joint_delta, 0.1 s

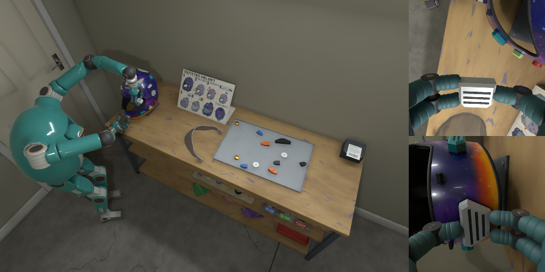R joints 96 6 -120 96 -28 -74 -46, 422 222 882, 68 73 -7, -5 -5 -100, 28, tips 0 -23 129, 12 21 130, -12 21 130. L joints 117 49 -90 72 -68 89 107, 556 136 1075, 0 0 -100, 48 87 0, 32, tips 0 25 129, 12 -24 130, -12 -24 130. Torso joints 469. Base. Camera 730 -1137 2211, 11 61 -79, 97 -24 -5

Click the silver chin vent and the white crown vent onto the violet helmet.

R502492506474505520504485t500522487i500480489m500480490 L498500500496500500495485t500487493i500512495m500512495 B500500500
